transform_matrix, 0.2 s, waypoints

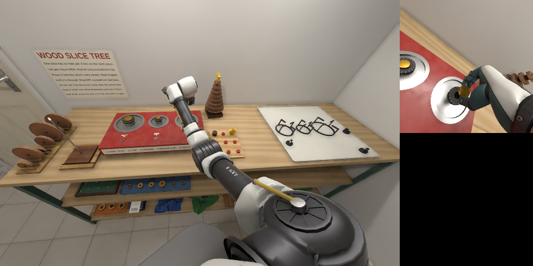R 669 -382 145, 0 0 -100, 87 -50 0, 27, tips 15 25 125, 24 66 126, 6 68 125, -10 43 56, -22 42 51. Base. Head -36 41. Camera 92 -53 611, 57 -43 -70, -58 -81 4
matrix: 0.498 0.867 -0.002 0.669 0.867 -0.498 0.002 -0.382 0.001 -0.002 -1.000 0.145; gripper: 0.027; thumb: 0.015 0.025 0.125; index: 0.024 0.066 0.126; middle: 0.006 0.068 0.125; ring: -0.010 0.043 0.056; little: -0.022 0.042 0.051
base: 0.000 0.000 0.000
head: -0.620 0.723

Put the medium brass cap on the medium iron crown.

matrix: 0.498 0.867 -0.001 0.666 0.867 -0.498 0.002 -0.381 0.001 -0.002 -1.000 0.129; gripper: 0.013; thumb: 0.016 0.040 0.121; index: 0.022 0.058 0.124; middle: 0.006 0.062 0.123; ring: -0.010 0.042 0.056; little: -0.021 0.041 0.051
